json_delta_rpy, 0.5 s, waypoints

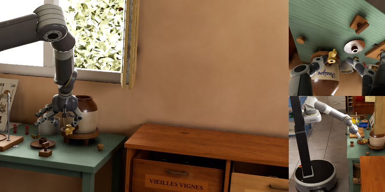R 522 -373 859, 52 5 -85, -4 100 4, 58, tips 0 -41 176, 30 124 157, 0 39 178, -30 125 156. Camera -1320 -562 1320, 98 -9 -17, -8 -99 6

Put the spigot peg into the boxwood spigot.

{"arm": {"position": {"x": -51.1, "y": 26.5, "z": -0.9}, "rotation": {"roll": 0.1, "pitch": 0.7, "yaw": 32.9}, "thumb": {"thumb_x": 0.0, "thumb_y": -0.1, "thumb_z": 0.0}, "index": {"index_x": 0.0, "index_y": 0.1, "index_z": -0.4}, "middle": {"middle_x": 0.0, "middle_y": -0.2, "middle_z": 0.0}, "ring": {"ring_x": 0.0, "ring_y": 0.8, "ring_z": -0.5}}}
